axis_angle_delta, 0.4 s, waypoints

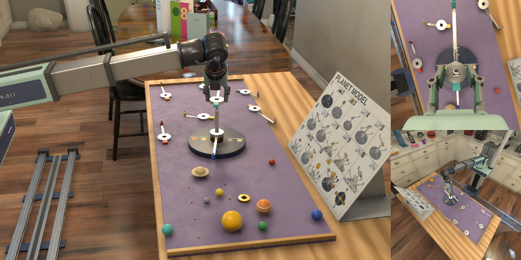R 852 32 189, 11 46 -88, 97 -25 0, 47. Camera 594 -1371 819, 12 88 -47, 99 -14 -2

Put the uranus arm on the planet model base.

position: 0.0 0.0 -5.2; rotation: -0.91 -0.31 -0.27 0.2; gripper: 3.7
